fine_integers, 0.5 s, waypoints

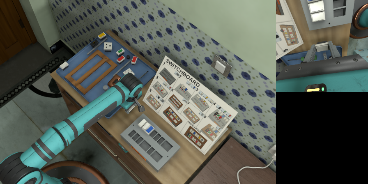R 555 -85 107, 0 1 -100, -99 11 0, 44. Camera 33 -493 1500, 39 27 -88, 58 -82 0
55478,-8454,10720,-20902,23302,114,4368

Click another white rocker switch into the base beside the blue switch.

52928,-23630,9853,-20412,23857,-4,3390
